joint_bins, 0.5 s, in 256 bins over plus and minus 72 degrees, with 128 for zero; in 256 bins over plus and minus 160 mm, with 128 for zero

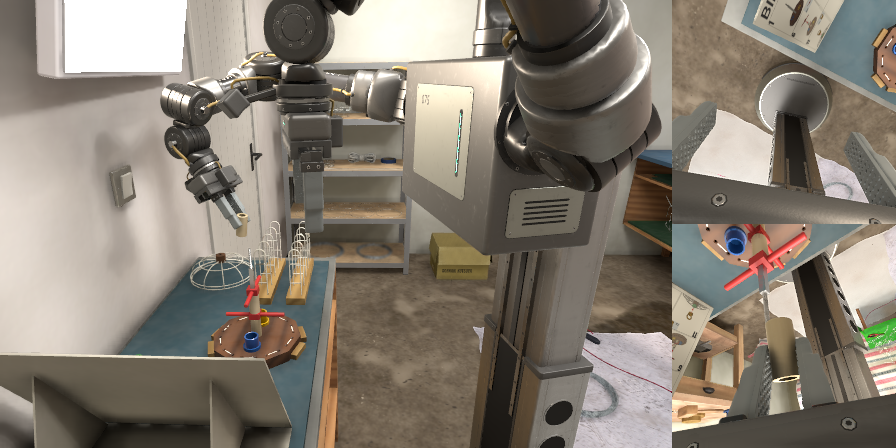R joints 102 32 -112 84 -78 47 -4, 485 -229 1140, -47 32 -82, -57 -82 0, 21. L joints 136 25 -108 131 -63 33 -163, 380 160 1285, 0 0 -100, 0 -100 0, 110. Torso joints 894. Base. Camera 441 682 1451, -17 -92 -34, -98 19 -1

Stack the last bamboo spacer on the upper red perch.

120 132 132 130 140 133 145 1 128 128 128 128 128 128 128 255 129 128 128 128
